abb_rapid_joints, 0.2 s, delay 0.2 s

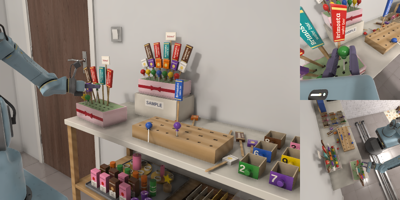R joints -70 61 -40 91 -89 63 -65, 613 302 174, 82 -56 -9, -55 -82 15, 26. Torso joints 505. Base. Camera -96 -557 391, 76 60 -25, 62 -78 1
MoveAbsJ [-70.3,60.6,-40.1,90.9,-88.8,63.2,-65.3], vmax, fine, tool0;
g_MoveTo 25.8;
Set_torso [505.3];
Set_base [0.0,0.0,0.0];

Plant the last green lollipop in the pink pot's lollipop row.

MoveAbsJ [-70.9,63.9,-40.9,90.3,-90.3,64.1,-66.3], vmax, fine, tool0;
g_MoveTo 19.4;
